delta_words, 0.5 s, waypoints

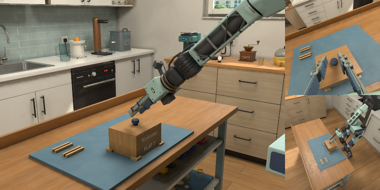R -17 335 996, -54 67 52, 70 0 72, 37. Base. Camera 497, 0 27 96, 100 1 0

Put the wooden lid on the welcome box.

R right 20 up 35 near 20 tipaway 0 open 40 B500500500
